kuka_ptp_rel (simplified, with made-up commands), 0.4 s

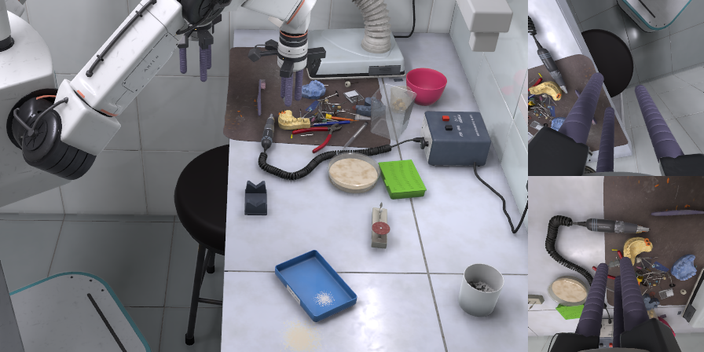R joints 136 3 21 81 -1 -68 30, 680 -118 116, 1 0 -100, -21 98 0, 23. L joints 120 32 70 108 -36 -93 146, 525 54 151, -3 -5 -100, -77 64 0, 56. Torso joints 619. Camera -247 -1356 1153, 44 63 -64, 83 -55 3

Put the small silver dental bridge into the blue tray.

R: PTP_REL {A1 8.69, A2 7.50, A3 -5.91, A4 12.92, A5 -3.82, A6 4.83, A7 -3.67}
R: GRIP(18.2)
L: PTP_REL {A1 -0.03, A2 -0.05, A3 -0.01, A4 -0.06, A5 0.00, A6 0.01, A7 -0.02}
